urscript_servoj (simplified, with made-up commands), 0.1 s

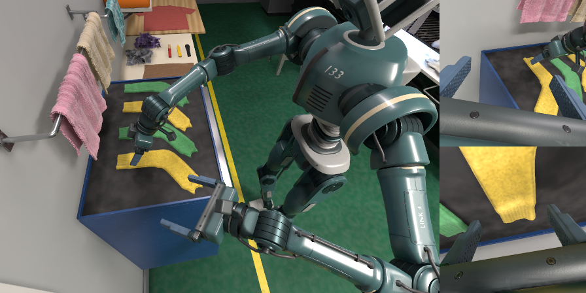R joints 77 -1 -80 43 -128 66 -132, 687 -14 1013, 49 0 -87, 0 100 0, 90. L joints 15 66 -15 116 78 -26 172, 535 264 1161, 80 -54 -24, -56 -83 0, 110. Torso joints 505. Base. Camera 506 489 1639, -14 -60 -79, -98 18 4
right: servoj([1.3448, -0.0093, -1.4007, 0.7588, -2.2264, 1.1545, -2.2961])
right: rq_move(46)
left: servoj([0.2691, 1.1527, -0.2613, 2.0261, 1.3627, -0.4519, 2.9994])
left: rq_move(0)
set_torso([0.505])
set_base([0.000, 0.000, 0.0000])

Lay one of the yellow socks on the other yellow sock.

right: servoj([1.3232, -0.0444, -1.4086, 0.6749, -2.2276, 1.1002, -2.3249])
left: servoj([0.2688, 1.1528, -0.2612, 2.0261, 1.3639, -0.4514, 2.9983])
